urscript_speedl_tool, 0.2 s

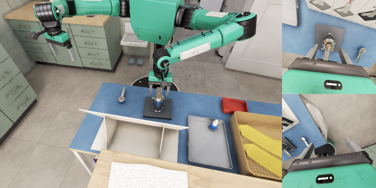R -398 458 712, 0 100 0, -90 0 44, 110. L 88 609 589, 1 100 -1, -99 1 13, 73. Camera 759, -1 72 69, 100 1 0

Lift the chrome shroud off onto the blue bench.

speedl(in_tool([0.000, 0.000, 0.000, 0.00, 0.00, 0.00]), a=5) # right
rq_move(0) # right
speedl(in_tool([0.000, 0.003, 0.104, 0.00, 0.00, 0.00]), a=5) # left
rq_move(85) # left
